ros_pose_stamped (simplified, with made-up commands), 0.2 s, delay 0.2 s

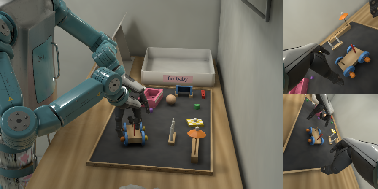R 448 -146 133, 0 0 -100, 58 82 0, 39, tips 15 9 124, 15 84 126, 6 44 74. L 427 81 101, 1 -6 -100, -100 -9 0, 69, tips 15 10 124, 16 -104 124, 6 -43 74. Base. Camera 659 -1489 791, -12 92 -37, 99 13 1
right_pose: {position: {x: 0.4481, y: -0.1456, z: 0.1326}, orientation: {x: 0.304, y: 0.953, z: 0.000, w: 0.002}}
right_gripper: {position: 0.0394}
right_thumb: {thumb_x: 0.0151, thumb_y: 0.0094, thumb_z: 0.1243}
right_index: {index_x: 0.0148, index_y: 0.0840, index_z: 0.1257}
right_middle: {middle_x: 0.0061, middle_y: 0.0435, middle_z: 0.0744}
left_pose: {position: {x: 0.4266, y: 0.0814, z: 0.1005}, orientation: {x: 0.740, y: -0.672, z: 0.023, w: 0.021}}
left_gripper: {position: 0.0686}
left_thumb: {thumb_x: 0.0152, thumb_y: 0.0102, thumb_z: 0.1237}
left_index: {index_x: 0.0156, index_y: -0.1036, index_z: 0.1241}
left_middle: {middle_x: 0.0064, middle_y: -0.0434, middle_z: 0.0744}
base: {forward: 0.0000, left: 0.0000, turn_left: 0.000}

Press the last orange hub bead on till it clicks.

right_pose: {position: {x: 0.4481, y: -0.1456, z: 0.1323}, orientation: {x: 0.305, y: 0.952, z: 0.000, w: 0.002}}
right_gripper: {position: 0.0396}
right_thumb: {thumb_x: 0.0147, thumb_y: 0.0093, thumb_z: 0.1246}
right_index: {index_x: 0.0149, index_y: 0.0843, index_z: 0.1257}
right_middle: {middle_x: 0.0062, middle_y: 0.0436, middle_z: 0.0746}
left_pose: {position: {x: 0.4244, y: 0.0627, z: 0.0644}, orientation: {x: 0.787, y: -0.616, z: 0.026, w: 0.021}}
left_gripper: {position: 0.0684}
left_thumb: {thumb_x: 0.0151, thumb_y: 0.0103, thumb_z: 0.1240}
left_index: {index_x: 0.0156, index_y: -0.1035, index_z: 0.1244}
left_middle: {middle_x: 0.0057, middle_y: -0.0440, middle_z: 0.0739}
base: {forward: 0.0000, left: 0.0002, turn_left: 0.000}
